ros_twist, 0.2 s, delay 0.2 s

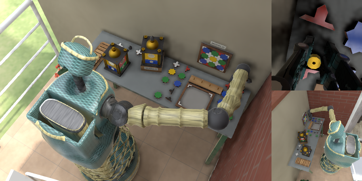R 698 -734 22, 0 0 -100, -100 0 0, 22. Base. Camera -401 -694 1678, 40 29 -87, 49 -87 -6

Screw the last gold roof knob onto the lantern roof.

twist: {linear: {x: 0.002, y: -0.004, z: 0.065}, angular: {x: 0.00, y: 0.00, z: 0.00}}
gripper: {position: 0.011}
cmd_vel: {linear: {x: 0.000, y: 0.000}, angular: {z: 0.00}}
